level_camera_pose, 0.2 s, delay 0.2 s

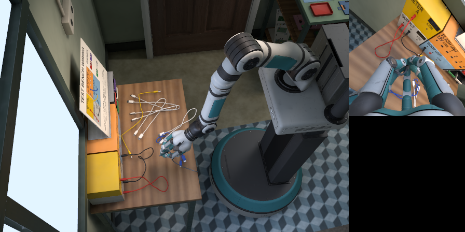R -48 1406 614, -70 68 -24, -9 25 96, 6, tips 0 -10 146, 11 -4 146, 8 10 146, -6 9 146, -9 -3 146. Base. Camera 2360, 0 87 50, 100 0 0
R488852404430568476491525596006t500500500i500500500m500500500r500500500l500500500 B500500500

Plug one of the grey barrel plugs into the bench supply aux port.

R466868401412543480493529595000t501512493i483506489m489485489r511485489l518506488
